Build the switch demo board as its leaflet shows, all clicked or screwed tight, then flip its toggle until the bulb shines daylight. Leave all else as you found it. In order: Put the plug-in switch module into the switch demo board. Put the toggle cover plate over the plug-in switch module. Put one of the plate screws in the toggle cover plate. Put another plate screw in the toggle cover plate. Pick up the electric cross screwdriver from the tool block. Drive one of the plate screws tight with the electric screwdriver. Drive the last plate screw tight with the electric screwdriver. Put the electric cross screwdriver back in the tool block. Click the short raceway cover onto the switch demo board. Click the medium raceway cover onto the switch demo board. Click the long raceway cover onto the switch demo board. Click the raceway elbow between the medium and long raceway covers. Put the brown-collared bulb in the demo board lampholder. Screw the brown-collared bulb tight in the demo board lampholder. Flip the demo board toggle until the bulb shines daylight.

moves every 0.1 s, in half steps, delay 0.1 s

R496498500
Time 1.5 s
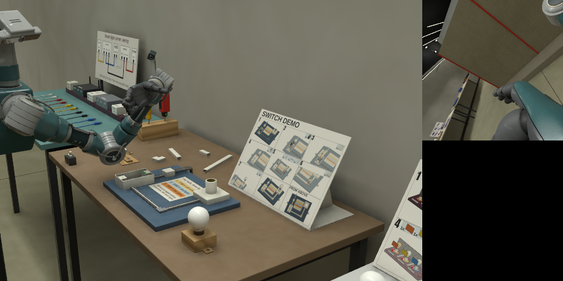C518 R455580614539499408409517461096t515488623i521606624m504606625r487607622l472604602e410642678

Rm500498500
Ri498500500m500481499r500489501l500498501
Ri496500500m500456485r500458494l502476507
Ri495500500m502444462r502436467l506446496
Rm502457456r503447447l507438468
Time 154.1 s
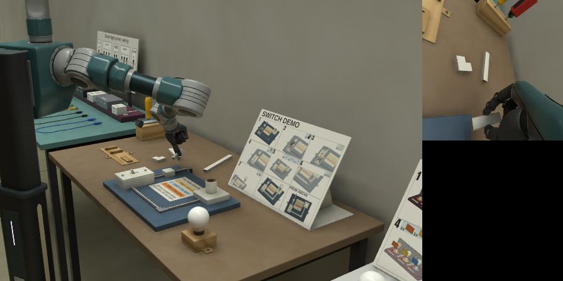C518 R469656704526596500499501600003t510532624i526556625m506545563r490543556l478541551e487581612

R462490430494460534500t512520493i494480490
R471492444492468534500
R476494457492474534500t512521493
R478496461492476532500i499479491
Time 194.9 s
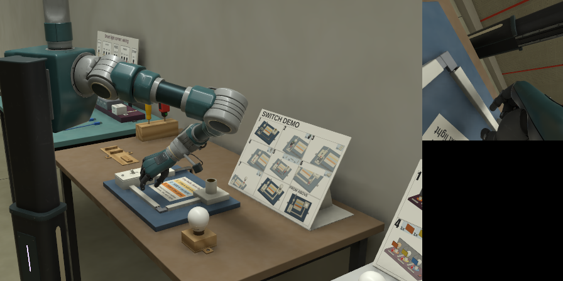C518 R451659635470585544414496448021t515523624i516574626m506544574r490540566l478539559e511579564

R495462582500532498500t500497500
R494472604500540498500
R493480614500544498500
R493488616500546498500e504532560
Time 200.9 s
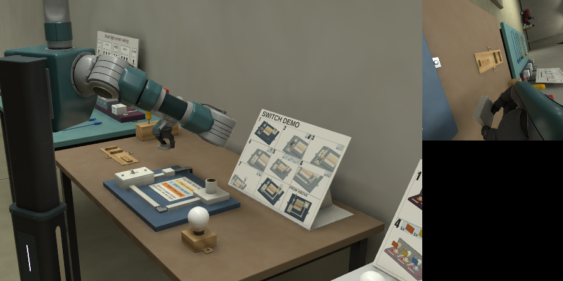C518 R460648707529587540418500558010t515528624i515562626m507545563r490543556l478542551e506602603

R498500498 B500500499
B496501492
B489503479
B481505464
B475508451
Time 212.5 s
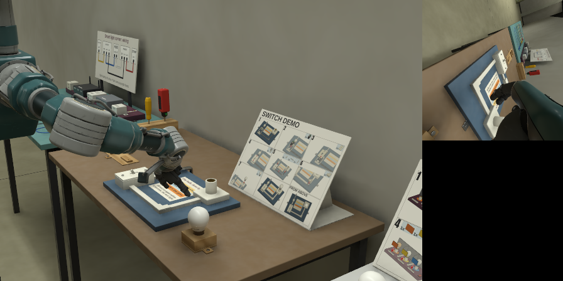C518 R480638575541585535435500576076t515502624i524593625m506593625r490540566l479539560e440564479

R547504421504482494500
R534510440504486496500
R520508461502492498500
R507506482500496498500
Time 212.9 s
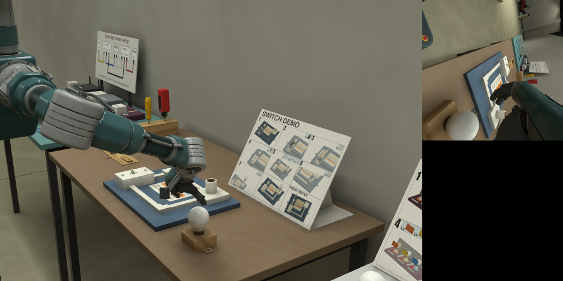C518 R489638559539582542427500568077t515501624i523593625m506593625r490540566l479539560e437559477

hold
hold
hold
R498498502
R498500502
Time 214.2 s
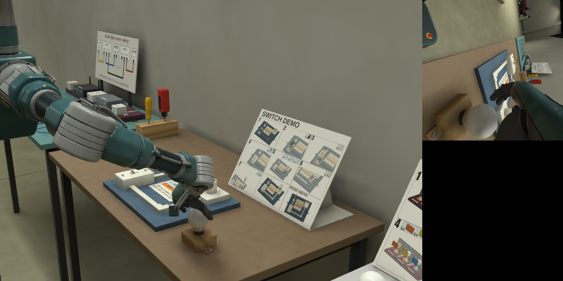C518 R493650560539582543426500567077t515501624i523593625m506593625r490540566l479539560e441567480

R502518506t500506500i500495500m500495500
R500510504t500506500m500495500
R498504502t500506500i500495500m500495500
Rt500506500i500495500m500495500
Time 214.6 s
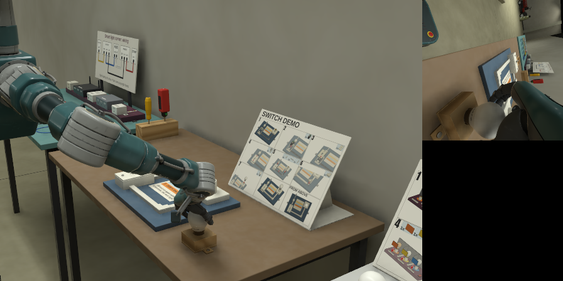C518 R494654561539582542426500567066t515507624i523587625m506588625r490540566l479539560e443570481

Rt500505500i500495500m500495500
Rt500505500i500495500m500495500
Rt500504500i500495500m500495500
Rt500504500i500495500m500495500
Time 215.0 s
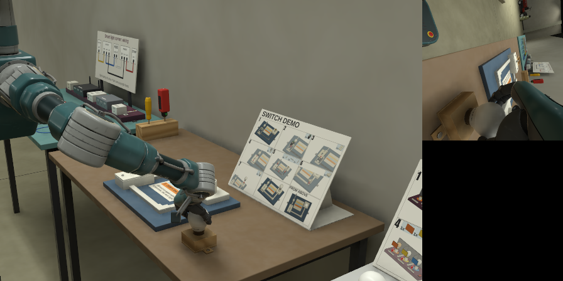C518 R494654561539582542426500567055t515512624i523582625m506582625r490540566l479539560e443570481

Rt500499500i501500500m500495500
Rt500506500i500498500m500498500
Rt501518498i499493499m500494498r500500497l500501498
Rt502529495i499487498m500489497l501500497
Rt502529494i499486498m500487496r500500497
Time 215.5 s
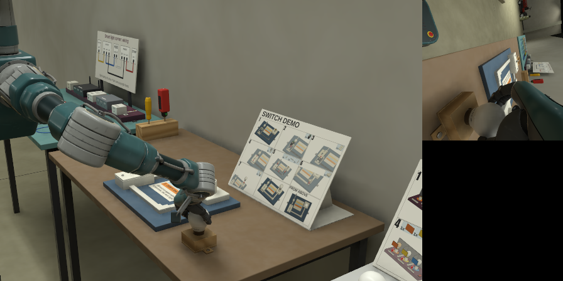C518 R494654561539582542426500567052t515513624i524580625m506580625r490540566l479539559e443570481

Rt501530494i499484498m500485497r500500497l501501497
Rr500500497l501500498
Rr500500497l500500498
Rt502530493r500500497l500500498
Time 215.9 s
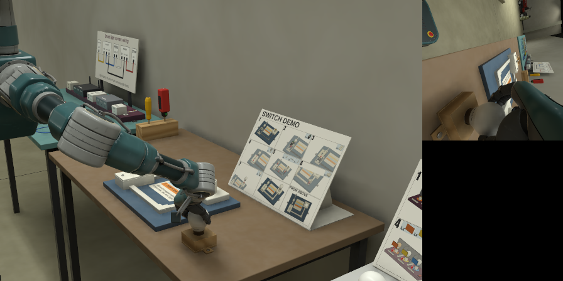C518 R494654561539582542426500567050t515514624i524579625m506579625r490540562l479540555e443570481

hold
R498496502t503530493r500501497l500501498
hold
hold
Rr499501498l500501499
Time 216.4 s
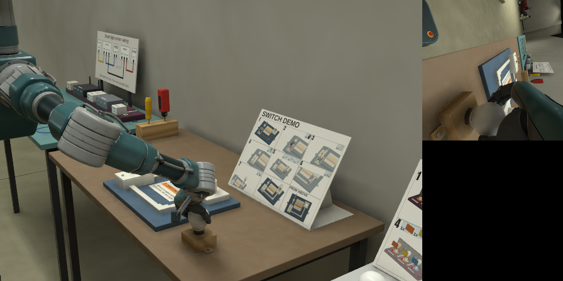C518 R494654561539582542426500567050t515514624i524579625m506579625r490541558l479540553e443570481

R496496500
R496488500
R496476502r500502499l500501499
R498462504
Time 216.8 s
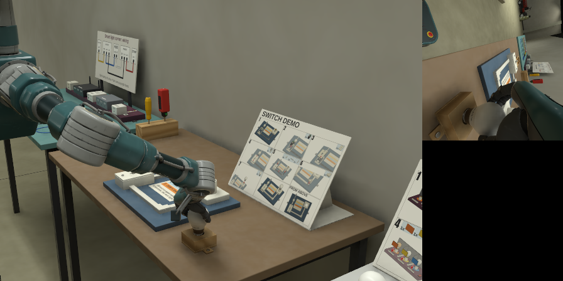C518 R493651561539582543426500567050t515514624i524579625m506579625r490542556l478542551e442568481

R501456516500498500500
R504456538500494500500
R506462564500488500500
R509468589500486500500e542536540
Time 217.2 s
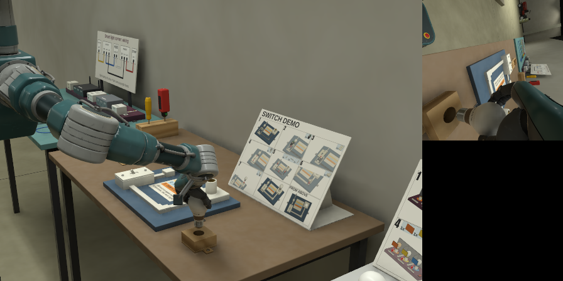C518 R494643567537582544424500565050t515514624i524579625m506579625r490543556l478542551e442568481

R512474603498484500500e551542555
R512474607498482500500e556542567
R510474609500482500500e556538575
R512472609500482498500
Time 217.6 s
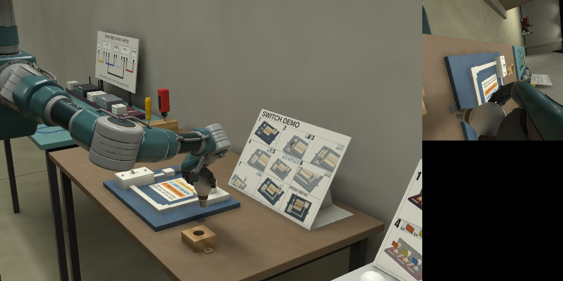C518 R497638589531582548416500554050t515514624i524579625m506579625r490543556l478542551e453577493

R512474609500482498500
R512474609500484500500
R512478605500484500500
R510484599500484500500e536508600
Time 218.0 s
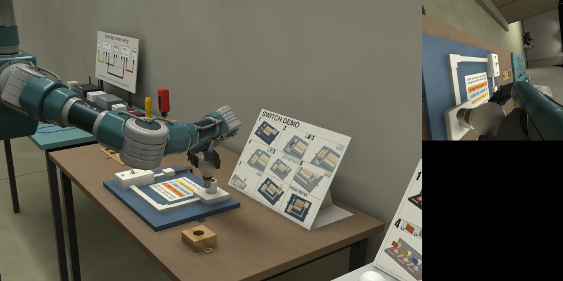C518 R500632613524582551410500543050t515514624i524579625m506579625r490543556l478542551e464583512

R507492581500486498500e527502586
R503498556500490498500
R500500530
R499500512
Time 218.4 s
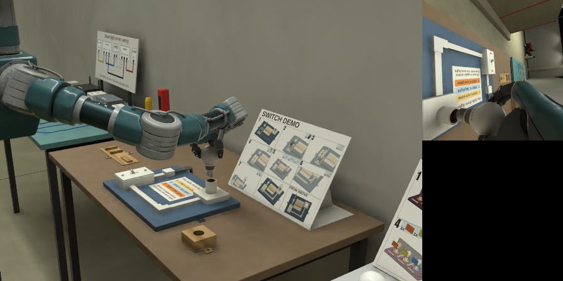C518 R502631629519582553406500534050t515514624i524579625m506579625r490543556l478542551e470584531

hold
hold
R494506494510500497500
R495514490519500491500
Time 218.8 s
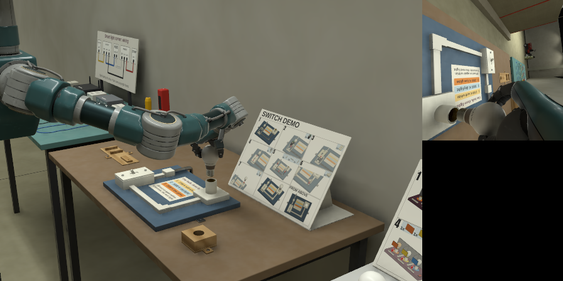C518 R502631630520582554406501534050t515514624i524579625m506579625r490543556l478542551e470585532

R495518486521500489500
R495516488521500491500
R494512494514500495500
R494510498506500496500
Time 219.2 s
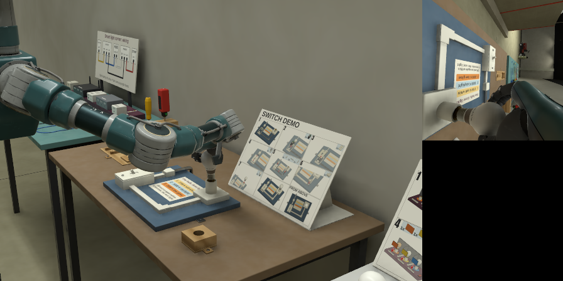C518 R502635627525571565406501534050t515514624i524579625m506579625r490543556l478542551e467589525

R494506498
R494502496t504530493
R494498494
R494500494
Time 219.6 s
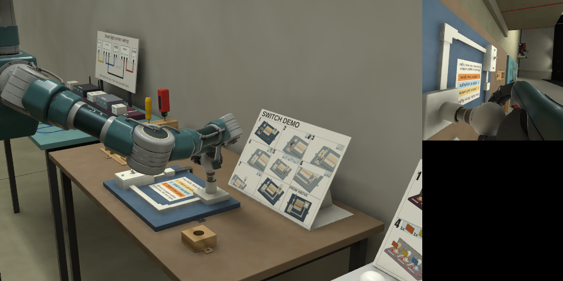C518 R501636627526570567406502534050t516514624i524579625m506579625r490543556l478542551e466590523

R498502500498500502500
R500504506492500504500
R501504514486500505500
R503502518482500507500
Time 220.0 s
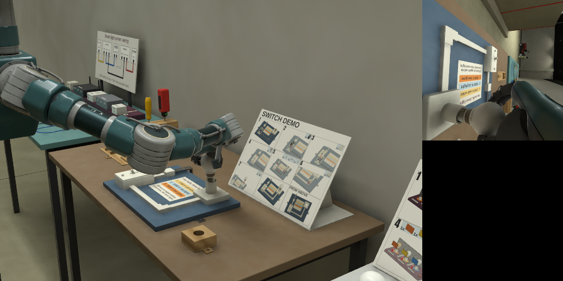C518 R501637627524573564406502534050t517514625i524579625m506579625r490543556l478542551e466590524

R503502516482500505500
R499502512484500503500
R498502506
R496500500498500502500
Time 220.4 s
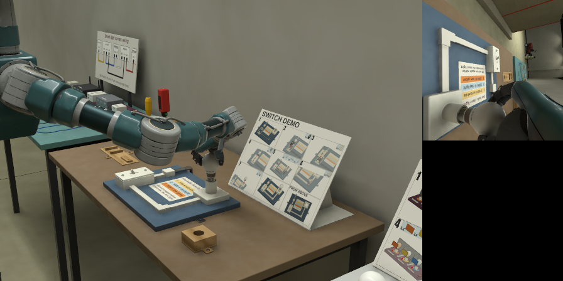C518 R502638630522581554406502534050t516514624i524579626m506579626r490543556l478542551e469588532

hold
hold
R496502502500514500500e499492486
R496502502500532500500
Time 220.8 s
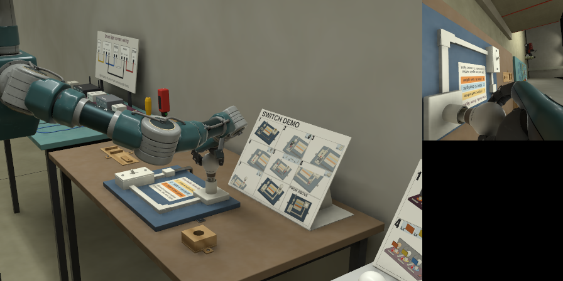C518 R502638630522581554406502535050t516514624i524579625m506579626r490543556l478542551e469588533

R494502502498550500500
R494502504498562500500
R494502504500564500500
R494502504500562498500t502528494
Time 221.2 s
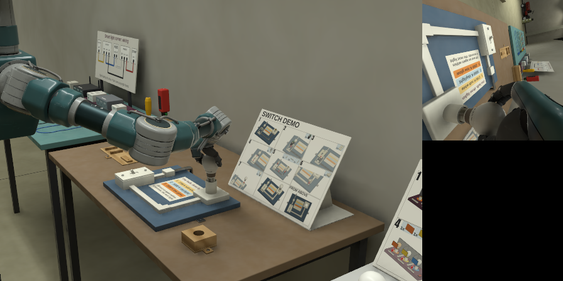C518 R502638630540582541426502568050t516515624i524579625m506579625r490543556l478542551e468586524

R496502504500554498500t501514498i499493499m500493498
R496502504502542500500t500499500i500500501m500500501
R498502502502528500500i500501500m500501500
Rt500499500i500502500m500502500e500496498
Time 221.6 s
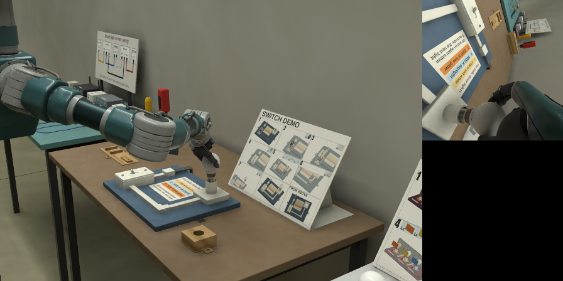C518 R502638630552582525455502589052t515513624i524580626m506580626r490543556l478542551e468582520

Rt500498500i500502500m500502500
Rt500497500i500503500m500503500
Rt500492500i500508500m500508500r500499502l500500502
Rr500498506l501498505
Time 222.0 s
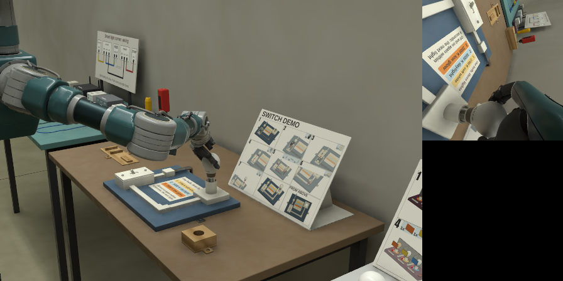C518 R502638630553581524457502590057t515511624i524583626m506583626r490543556l478542551e468582520

R496498502i499504500r500498504l501497505
Rr500499507l500499504
Rr500499505l500500502
Rr500499505l500500502
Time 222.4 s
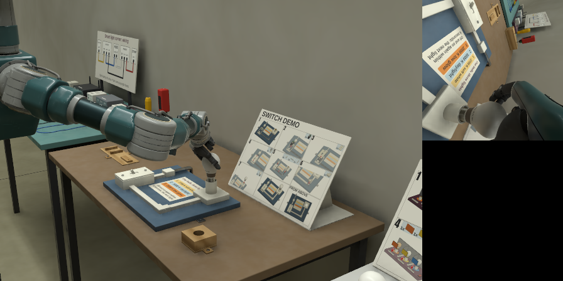C518 R502638630553581524457502590070t515504624i524589626m506589626r490541562l478540556e468582520

Rr500500502
R496498502490498501500r500500501l500500502
R498498504476492507500
R500496508455484513500l501500501
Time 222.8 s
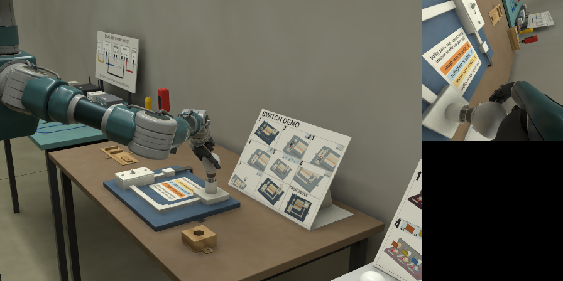C518 R502638630552583520456506590070t515504624i523589626m506589626r490540566l478540558e468581521

R497498510435478518500
R495496512427472520500t500501500
R495496512429466518500l500499501
R494494506445454511500
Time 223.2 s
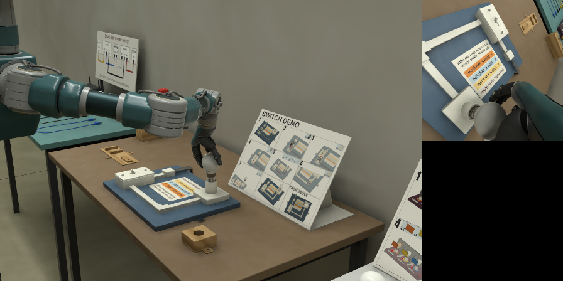C518 R502639631540591487438537569070t515504624i523589626m506589626r490540566l479540559e474575542

R492494500468438504500
R494496494484426501500e496490534
R496498492494420500500
R496500494498418500500
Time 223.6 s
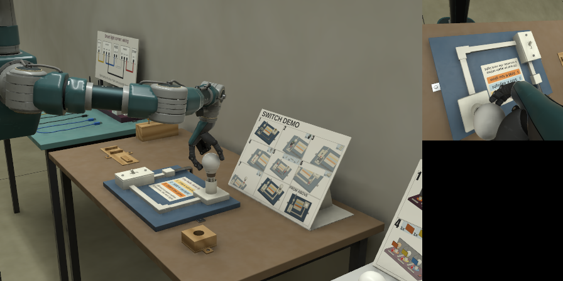C518 R502638630546588491413547516069t515505624i523589626m506589626r490540566l479539560e474572559

R496500494500416500500
R498498496500416500500e500492496
R500498494500416500500
R500498496500416500500
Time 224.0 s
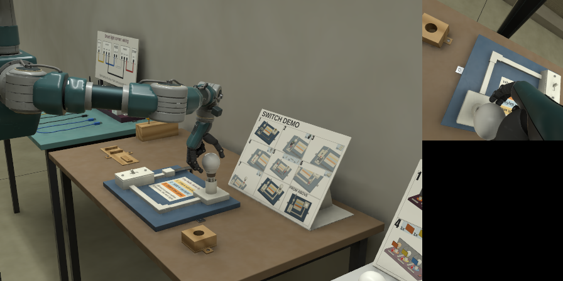C518 R502638630544588517418547468069t515505624i523589626m506589626r490540566l479539560e474571558

R500500496500416502500i500502500
R500500496500426502500t500505500i500497500m500495500e500494494
R500500496500444500500
R500498500500466498500t500505500i500497500m500495500
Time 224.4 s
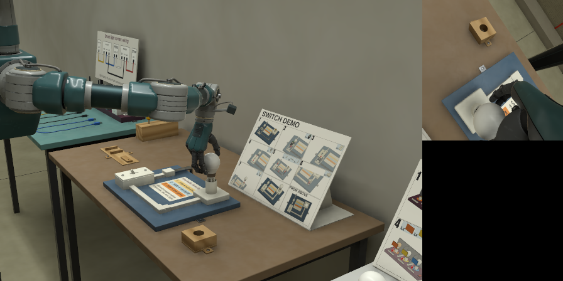C518 R502638630527588538449547428066t515507624i523588626m506587626r490540566l479539560e474570556

Rt500504500i500497500m500495500
Rt499504500i500497500m500495500
Rt499504500m500495500
Rt500499500i500496500m500495500
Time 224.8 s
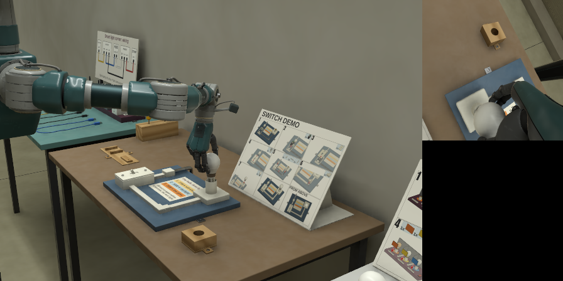C518 R502638630524588541456547423056t515511624i523584626m506581626r490540566l479539560e474570556

Rm500500499
Ri500496500
Ri500495500
Rt500506500i500498500m500496500
R496500502500512500500t500514499i500494499m500492499r500500497l501500498
R496500502500532500500t501522497i499490498m500489498
R494500504500560500500t501522497m500489498r500500497l501500497
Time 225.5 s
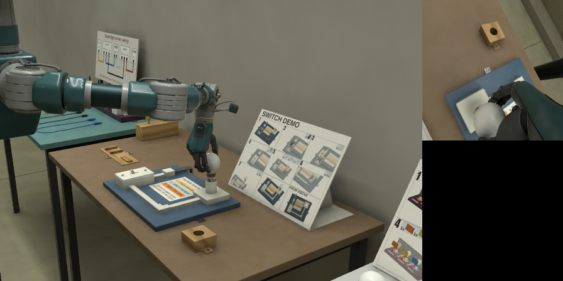C518 R502638630525588540454547425054t515512624i524581626m506580625r490540566l479539559e474570556

R492500506500584500500t502523496i499488498m500488497r500500497l501500497e499504514
R492500508500598500500r500500497e499504516
R494498508498602500500r500500497l500500498e497506514
R496498508500602500500r500500497l500500498e498508508
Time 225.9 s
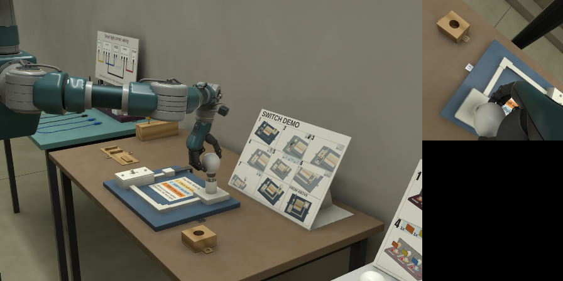C518 R502638630543588520420547463052t515513624i524579625m506579625r490540562l479539556e474571558

R496500508500602500500e498506504
R498500508500604500500r500501497l500501498e500504508
R500498508500604500500
R500498506500602498500
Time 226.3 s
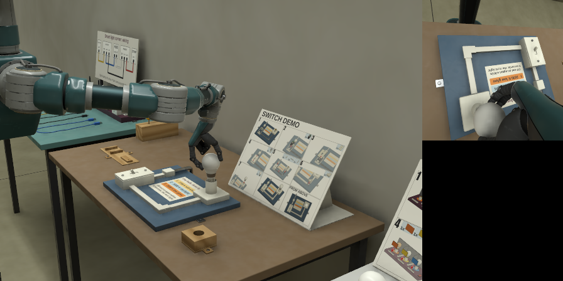C518 R502638630544588484417547529052t515512624i524579625m506578625r490540559l479539554e474572559

R502498506500602498500m500489498r499501499l500501498
R502498506500604500500e500496494
R504498504500604500500
R504498502500602500500t503523497r500501499l500501499
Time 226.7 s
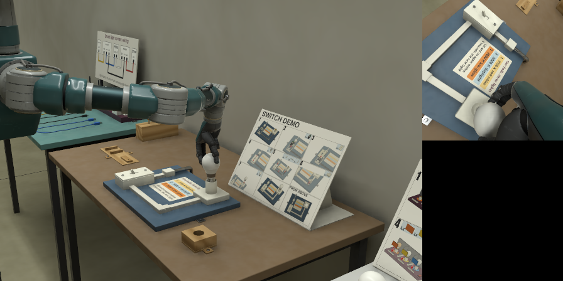C518 R502638631521588458461547579052t515512624i524579625m506578625r490541557l478541551e474572558

R504498500500602498500
R504500500498602498500e501494490
R502500498498604500500
R502498496500604500500
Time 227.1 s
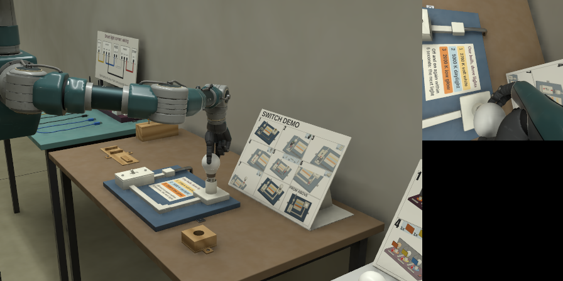C518 R503638631485588455528547584052t515512624i524579625m506578625r490542556l478542551e474571556

R500498496500602498500e503496490
R500498494498602498500
R498498494498602500500e500492492
R496500494498604500500
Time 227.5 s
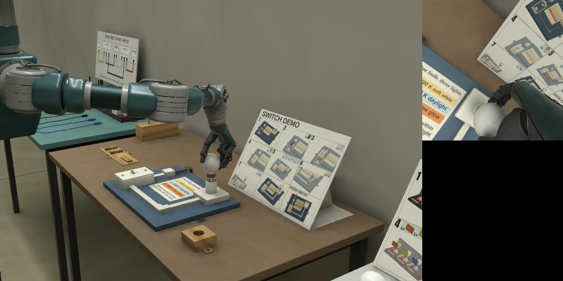C518 R503638630458588479578547541052t515512624i524579625m506578625r490542556l478542551e475570553

R496498494498604498500
R494498494498602498500
R492500496500602500500e500502502
R492500496500602500500e500502506
